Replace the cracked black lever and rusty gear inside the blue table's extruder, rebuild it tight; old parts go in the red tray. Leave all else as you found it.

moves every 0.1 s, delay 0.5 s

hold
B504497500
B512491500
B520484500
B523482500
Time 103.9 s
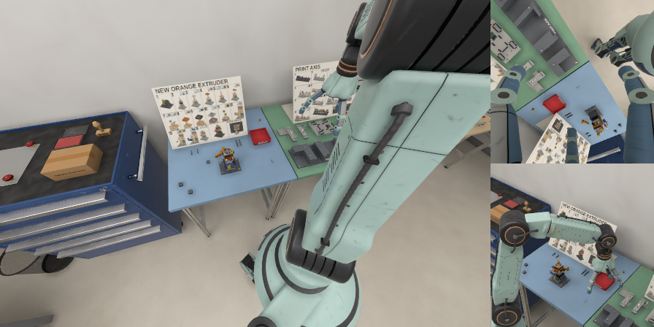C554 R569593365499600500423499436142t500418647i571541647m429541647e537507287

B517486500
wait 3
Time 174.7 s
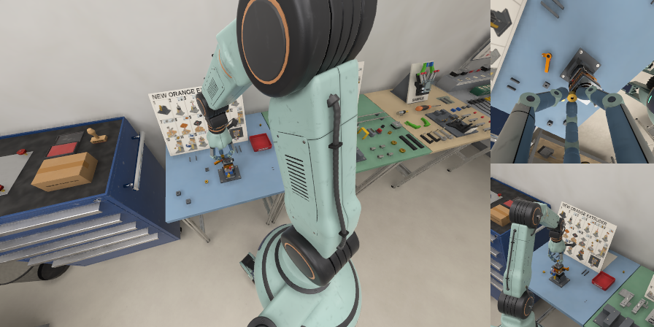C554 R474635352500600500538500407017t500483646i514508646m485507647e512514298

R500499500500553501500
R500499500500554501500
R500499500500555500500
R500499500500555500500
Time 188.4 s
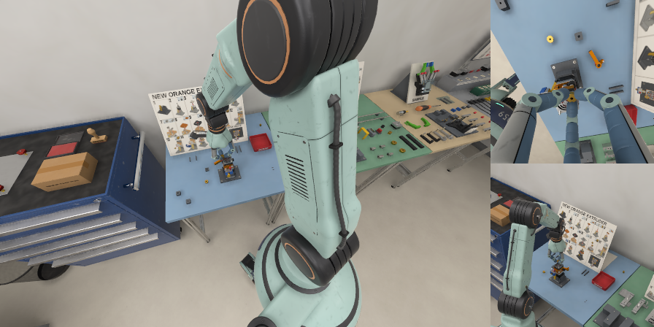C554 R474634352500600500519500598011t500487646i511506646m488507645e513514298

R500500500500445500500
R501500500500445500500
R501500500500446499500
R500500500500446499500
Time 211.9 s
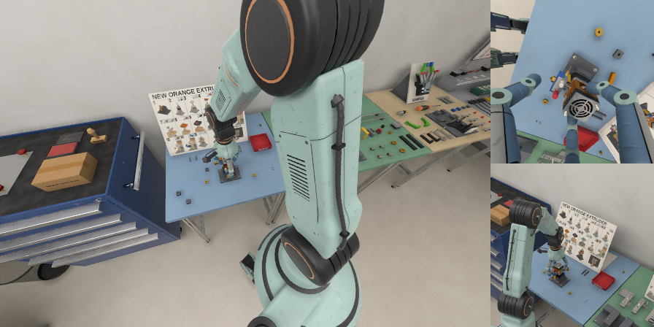C554 R480642346500600500472500596065t500440646i527515647m473516647e513514298

Ri490499497m509498497
Ri489499497m510498497
hold
hold
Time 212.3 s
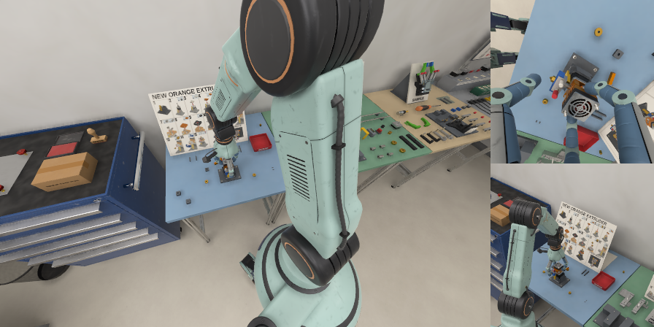C554 R480642346500600500472500596063t500440646i526514647m474514647e513514298

R500499500
R499497501
R499496501
R500495500
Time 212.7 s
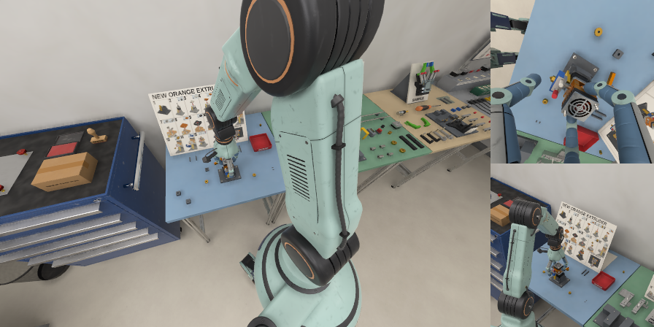C554 R480642346500600500471500596063t500440646i526514647m474514647e513514298

R500495500
R500495500
R500494500
R500494500
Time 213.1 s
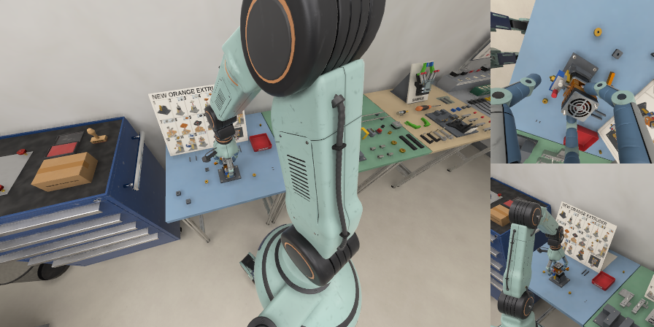C554 R480641346500600500472500596063t500440646i526514647m474514647e514513297

R500495500
R500495500
R500495501
R500495500
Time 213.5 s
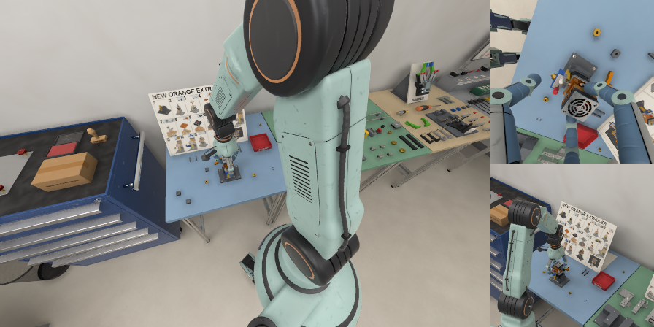C554 R480638346500600500471500596063t500440646i526514647m474514647e515513296

R500495500
R500495500
R500494500
R500494500
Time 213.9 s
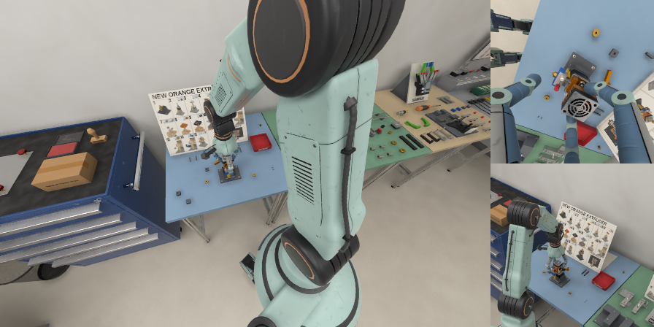C554 R480636346500600500471500596063t500440646i526514647m474514647e515512295

R500495500
R500496500
R500497500
hold
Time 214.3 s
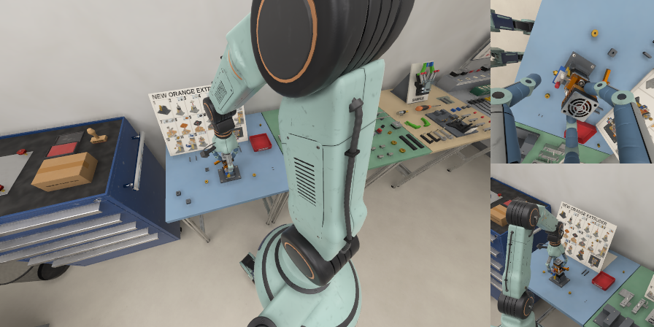C554 R480634346500600500471500596063t500440646i526514647m474514647e516511293

hold
hold
R496498497
R491497492
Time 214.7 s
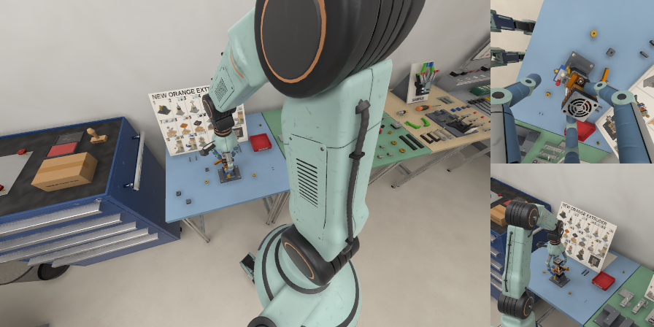C554 R480632346500600500471500596063t500440646i526514647m474514647e517511293

R482497484500502500500
R473499478500504500500
R469500475500506500500
R469500475500509500500
R469502474499511501500
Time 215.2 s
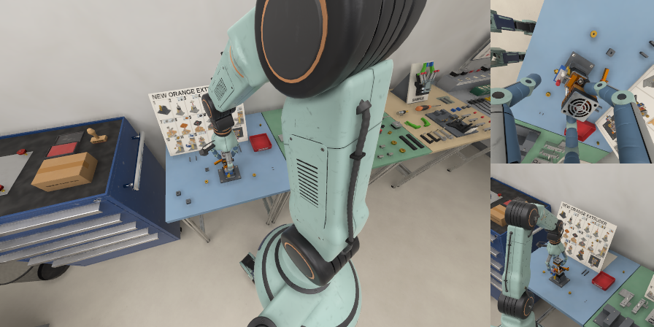C554 R478631345500600500471500596063t500440646i526514647m474514647e517511292

R470505475499511501500
R470511476500510501500
R471517477500508501500
R473523479499505501500
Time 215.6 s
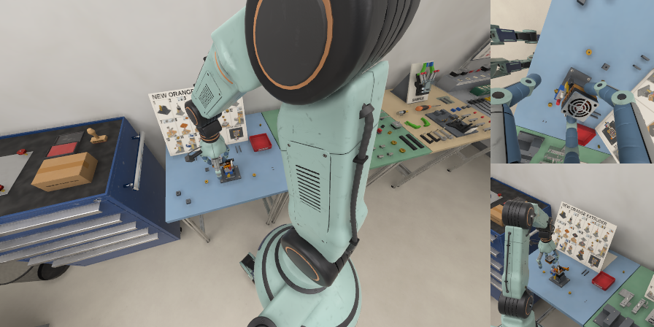C554 R466631334501600501481499598063t500440646i526514647m474514647e513511289

R476527481
R478530482
R478531482
R480531484
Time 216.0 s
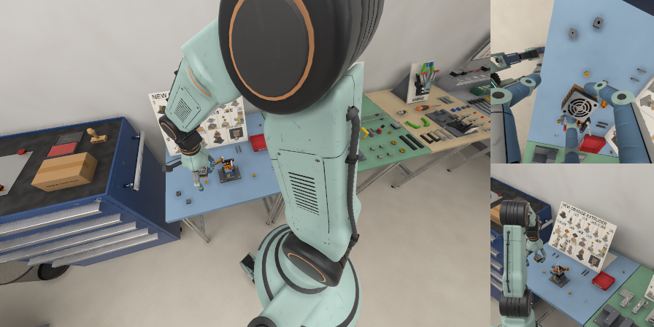C554 R454635325500600501494499600063t500440646i526514647m474514647e506513289

R483531486
R489529491
R496523497
R500513499
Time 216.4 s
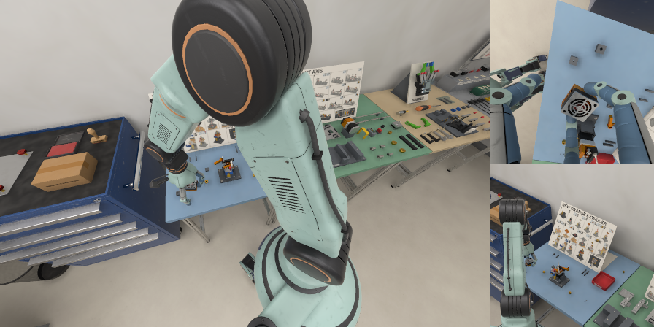C554 R442649315500600500497500600063t500440646i526514647m474514647e494520291

hold
hold
hold
hold
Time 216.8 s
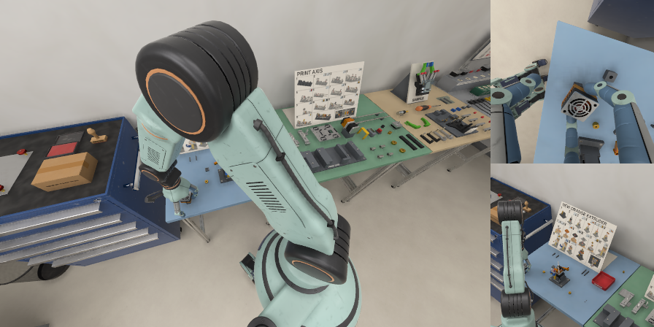C554 R438660311500600500497500600063t500440646i526514647m474514647e485527293

R500501500
hold
R500501500
R500502500
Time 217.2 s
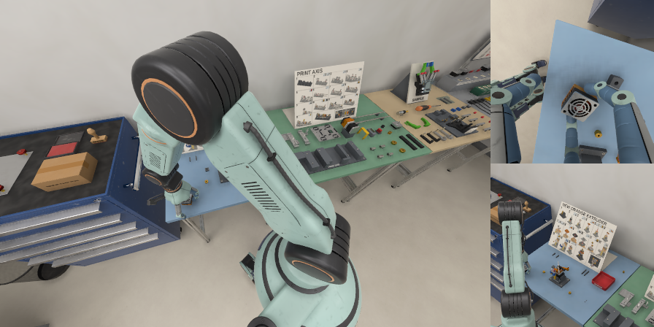C554 R438662311500600500497500600063t500440646i526514647m474514647e484527293

hold
R500501500
R500501500
R500502500
hold
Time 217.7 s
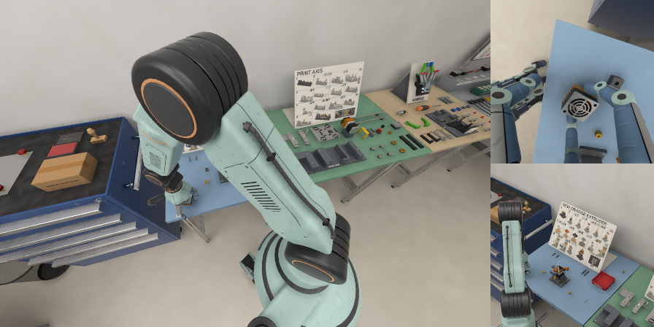C554 R438663311500600500497500600063t500440646i526514647m474514647e484527294

R500500500
hold
hold
hold
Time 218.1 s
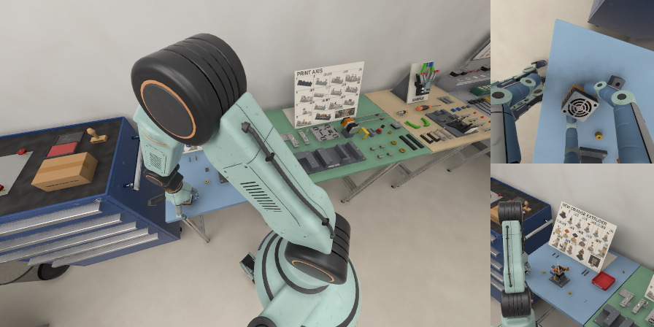C554 R438663311500600500497500600063t500440646i525514647m474513647e483528294

hold
hold
Ri505503500m495503500
hold
hold
Ri505503500m495503500
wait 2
Ri501501499
Rm500501499
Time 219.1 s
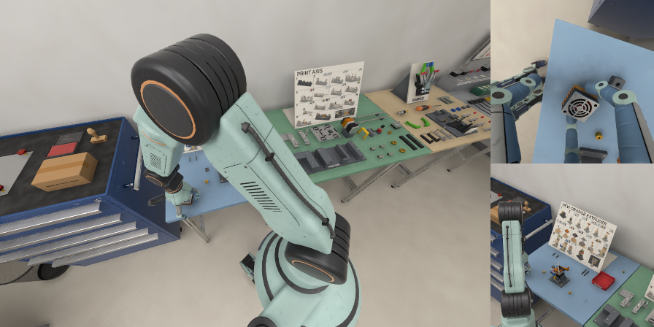C554 R438663311500600500497500600068t500440646i529516647m471516647e483528294

hold
Rm501501500
hold
hold
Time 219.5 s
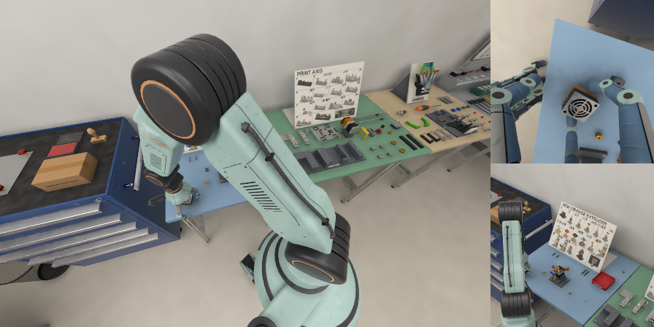C554 R438663311500600500497500600074t500440646i533519646m467519647e483528294

R500497500
R500493500
R500487500
R500482500
R500481500
R500485500
R500492500
hold
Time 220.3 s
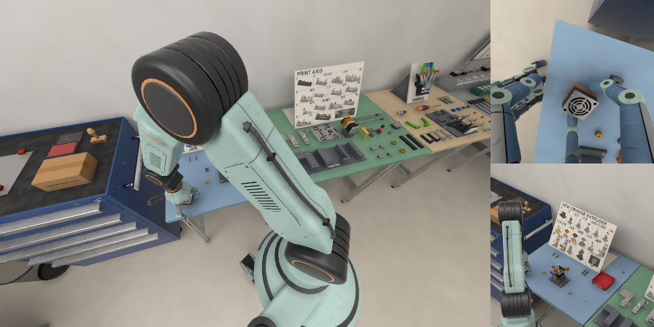C554 R438661311500600500497500600074t500440646i533519646m468519647e485526293

hold
R503493504500494500500
R508485509500486500500
R513479514500479499500
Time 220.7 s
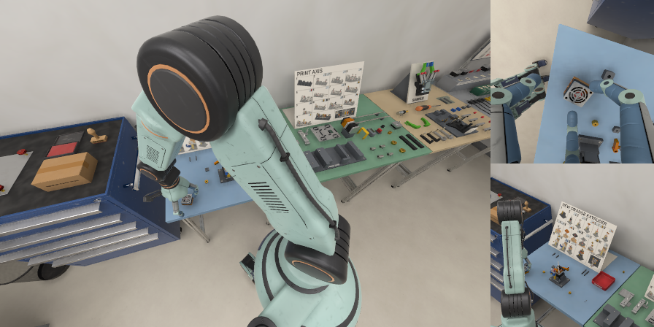C554 R437654311500600500497500600074t500440646i533519646m468519647e489523291

R515474517500473499500
R516471518500469500500
R517471519501469500500
R518472519501470499500
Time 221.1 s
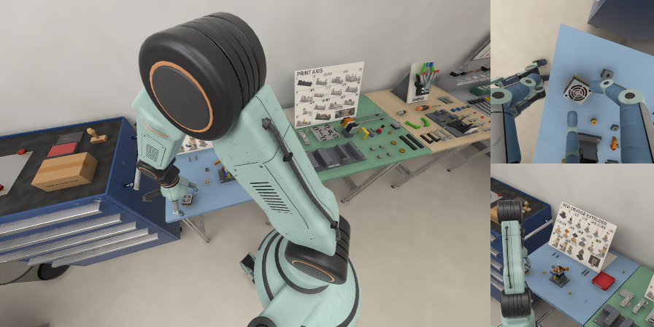C554 R439651313500600500487500599074t500440646i533519646m468519647e492521291

R518474520500469499500
R520479522500468499500
R522484525501468499500
R523491527501469499500
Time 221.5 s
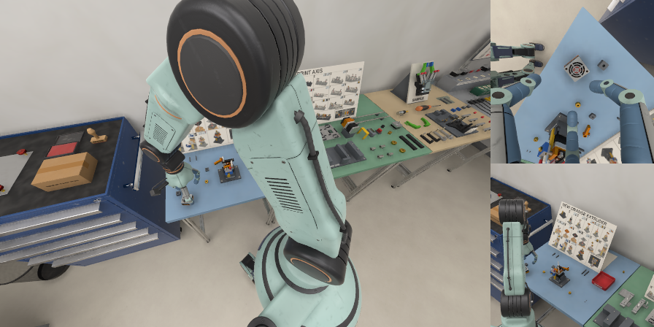C554 R445640320499600500451500587074t500440646i533519646m468519647e502515290

R524497528500469499500
R525500528500469499500
R526502529501469499500
R525504528501470499500
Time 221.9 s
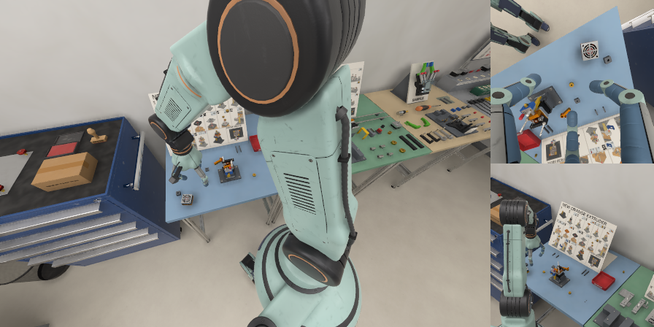C554 R455629331499600500413499550074t500440646i533519646m468519647e510512289

R522506525501472499500
R517507519501479499500
R510506511500487500500
R504504505500494500500
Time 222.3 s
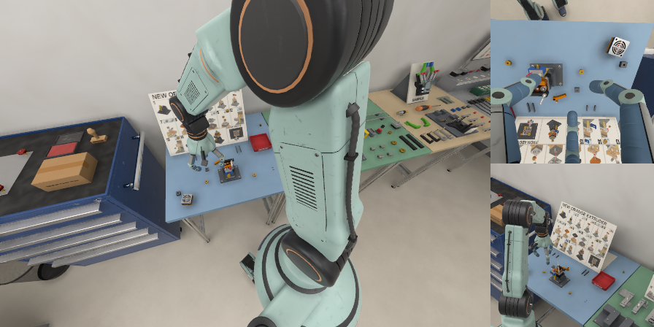C554 R466628343500600500400500505074t500440646i533519646m468519647e513512292

hold
hold
hold
Rt500496500i485491501m515491501
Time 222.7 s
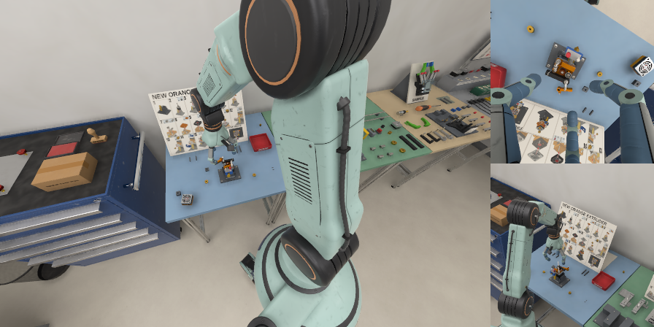C554 R473631351500600500403500475074t500440646i533519646m468519647e513513296

Ri485492501
Ri485491500m516491500
Ri489494499m510494498
hold
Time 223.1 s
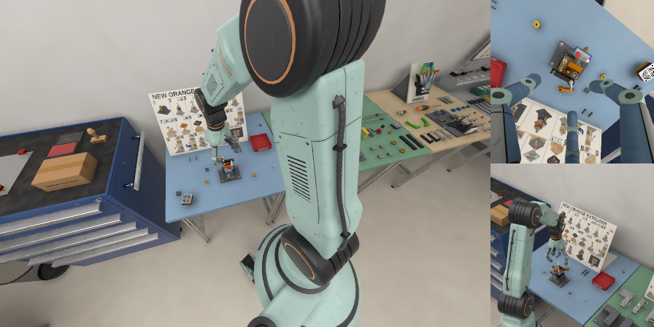C554 R473631352500600500404500472074t500440646i533519646m468519647e513513297

Rm503498499
hold
hold
hold
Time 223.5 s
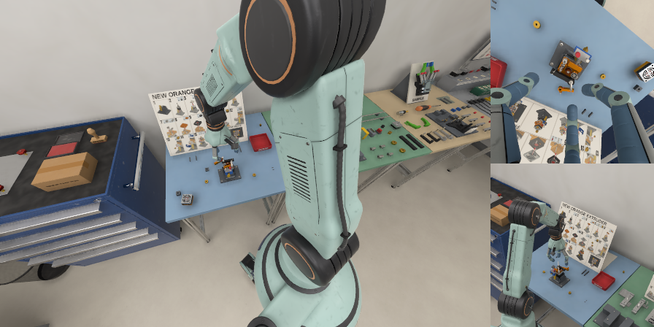C554 R473631352500600500404500472052t500437647i517510647m484510647e513513297

R500508499t500498500
R500516499500499500500
R499520500500498500500
R499521500
R500520499
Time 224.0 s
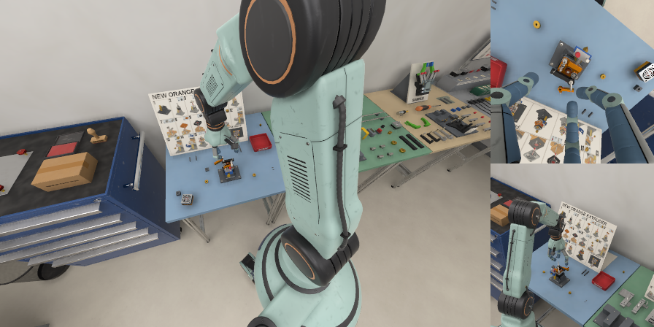C554 R473631352500600500404500472047t500437647i513508647m486508646e513513297

R500518499
R500511500
hold
hold
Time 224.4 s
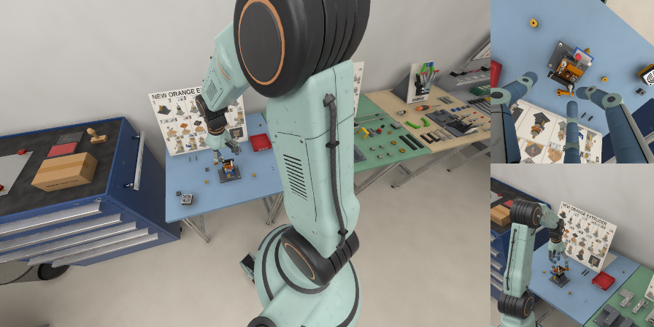C554 R473640352500600500404500470048t500435647i513508647m487508646e510516301

hold
Rt500508501i498499500m502499500
hold
hold
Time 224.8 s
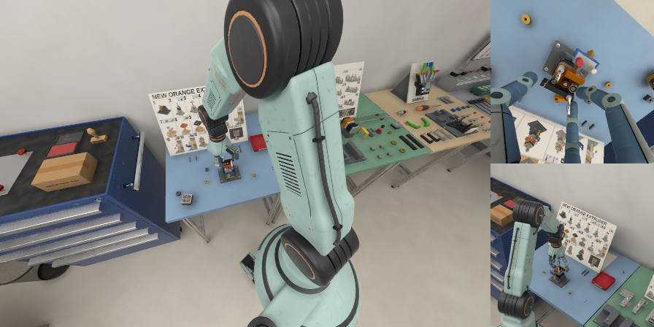C554 R473645351500600500404500470048t500435647i513508647m487508646e508518303

Rt500504500i498499500m502499500
Ri498499500m502499500
Rt500503499m502499500
Ri498498500m502499500
